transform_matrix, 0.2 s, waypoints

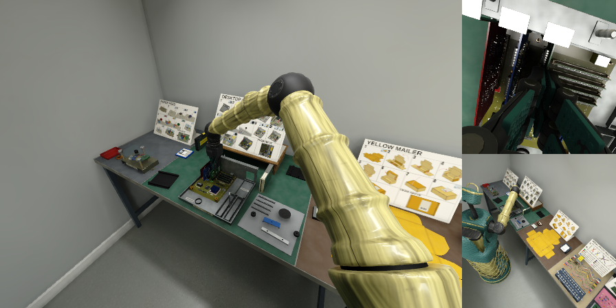R 916 -62 101, 0 0 -100, -63 -78 0, 1. Base. Head -10 35. Camera 137 -16 728, 81 -14 -58, -17 -98 0
matrix: 0.775 -0.632 -0.003 0.916 -0.632 -0.775 -0.003 -0.062 0.000 0.004 -1.000 0.101; gripper: 0.001
base: 0.000 0.000 0.000
head: -0.174 0.612

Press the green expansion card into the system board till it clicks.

matrix: 0.780 -0.626 0.000 0.915 -0.626 -0.780 -0.003 -0.062 0.002 0.003 -1.000 0.096; gripper: 0.000
base: 0.000 0.000 -0.001
head: -0.172 0.611
